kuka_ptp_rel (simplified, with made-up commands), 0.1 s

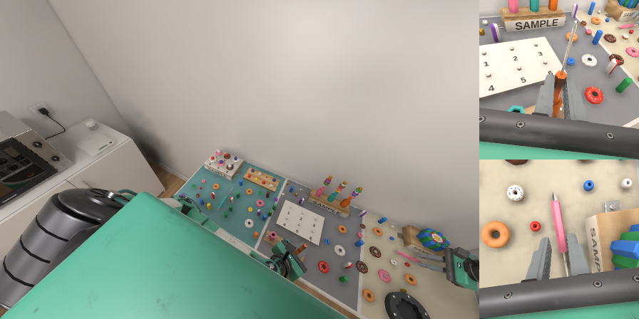R joints 56 60 -92 57 -52 51 -119, 590 -541 42, 17 43 -89, 98 1 20, 22. L joints 25 20 -94 112 -39 -67 78, 376 -97 111, 79 -45 -43, -49 -87 0, 13. Torso joints 802. Base. Camera 123 36 791, 58 33 -75, 49 -87 0

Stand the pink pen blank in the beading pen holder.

R: PTP_REL {A1 -0.55, A2 -0.03, A3 0.37, A4 0.00, A5 0.35, A6 -0.78, A7 -0.67}
L: GRIP(6.1)
